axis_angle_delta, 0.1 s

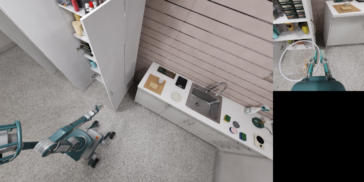R 491 -14 585, 90 -4 -44, -4 -100 1, 7. Base. Camera 340 -436 1721, 44 13 -89, 49 -86 12

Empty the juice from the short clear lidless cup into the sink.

position: 0.0 0.1 0.0; rotation: 1.00 -0.01 0.05 0.1; gripper: 0.0
base: 0.4 -0.8 0.0
